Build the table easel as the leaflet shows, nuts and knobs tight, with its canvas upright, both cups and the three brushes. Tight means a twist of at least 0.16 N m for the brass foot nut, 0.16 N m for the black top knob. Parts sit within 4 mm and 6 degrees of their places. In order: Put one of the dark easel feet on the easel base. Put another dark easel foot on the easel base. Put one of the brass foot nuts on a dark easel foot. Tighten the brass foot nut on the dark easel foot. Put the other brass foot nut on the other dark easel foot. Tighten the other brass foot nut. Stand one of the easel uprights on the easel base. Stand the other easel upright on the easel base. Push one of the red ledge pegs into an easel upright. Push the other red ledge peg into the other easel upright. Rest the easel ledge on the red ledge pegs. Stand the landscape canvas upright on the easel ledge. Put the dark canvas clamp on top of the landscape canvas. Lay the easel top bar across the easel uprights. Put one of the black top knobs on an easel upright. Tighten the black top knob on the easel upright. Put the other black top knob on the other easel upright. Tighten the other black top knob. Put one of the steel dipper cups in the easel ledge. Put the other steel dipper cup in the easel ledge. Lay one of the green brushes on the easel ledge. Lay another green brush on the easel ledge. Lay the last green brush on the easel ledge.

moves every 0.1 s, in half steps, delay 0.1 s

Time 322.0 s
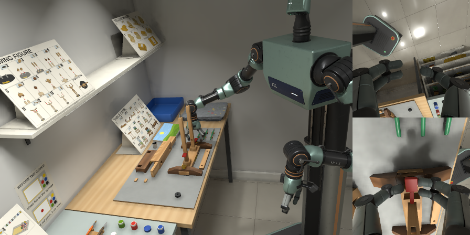C525 R494734647500600493595498470025t500478629i512520630m488521630e569649648 L573704454492600502437497422032t500525630i512476631m488476631e655663456

hold
Rt500502500i500495500
Rt500499499i500495500m500495500
Rt500501498i500499499m500499499
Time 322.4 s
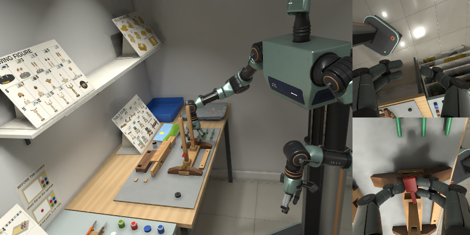C525 R494734647500600493595498470019t500480630i512516631m488517631e569649648 L573704454492600502437497422032t500525630i512476631m488476631e655663456

Rt500504498i500499499m500498499
Rt500507497i500499498m500498498
hold
Ri500497499m500496498
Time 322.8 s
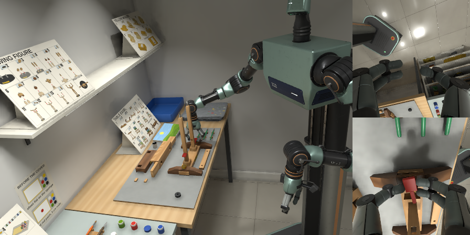C525 R494734647500600493595498470019t500480630i512516630m488517630e569649648 L573704454492600502437497422032t500525630i512476631m488476631e655663456

Rm500495498
hold
hold
R503486503
R504474505
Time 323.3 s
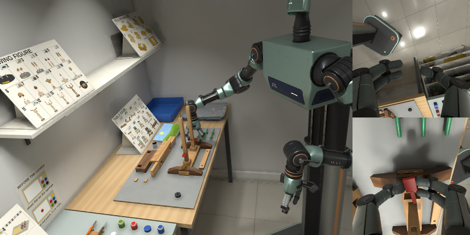C525 R494734647500600493595498470019t500480630i512516630m488517631e569649649 L573704454492600502437497422032t500525630i512476631m488476631e655663456

R505464502i500496499
R504462500i500495498
R503460501t500504499
R501464502
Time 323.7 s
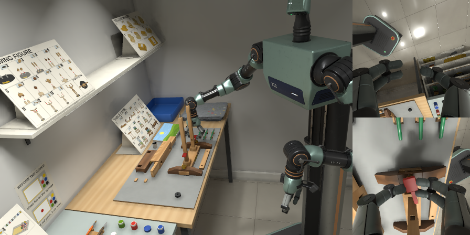C525 R495728648500600493595498470015t500483628i512516631m488514629e570645653 L573704454492600502437497422032t500525630i512476631m488476631e655663456

R502476499
hold
hold
hold
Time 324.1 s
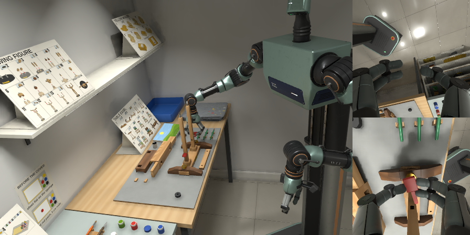C525 R495723648500600493595498470015t500483629i512516631m488514629e571641656 L573704454492600502437497422032t500525630i512476631m488476631e655663456

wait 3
R498498496501512502500
R497498493503524501500
R498496490504528498500
R498496490502526499500
